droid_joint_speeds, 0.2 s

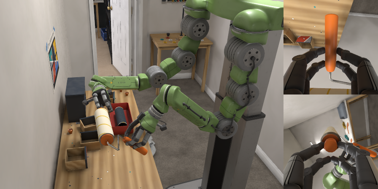R joints 1 16 30 50 124 -106 149, 599 41 341, 7 100 1, -33 3 -94, 28, tips 18 -20 146, 18 23 148, -18 6 142, -18 -6 142. L joints -5 -9 17 123 142 114 53, 519 160 240, 62 -5 -79, 8 100 1, 21, tips 18 18 145, 18 -19 146, -18 -18 146, -18 18 146. Torso joints 784. Base. Camera 763 1011 938, -28 -83 -48, -95 31 1

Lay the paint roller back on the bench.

[0.01, 0.03, -0.10, 0.02, 0.06, -0.02, -0.54, 0.76, 0.000, -0.006, 0.001, 0.000, 0.006, 0.000, 0.000, 0.006, 0.002, 0.000, -0.005, 0.002, 0.00, 0.00, 0.00, 0.00, 0.00, 0.00, 0.00, 0.95, 0.000, 0.000, 0.000, 0.000, 0.000, 0.000, 0.000, 0.000, 0.000, 0.000, 0.000, 0.000, 0.000, 0.000, 0.000, 0.00]
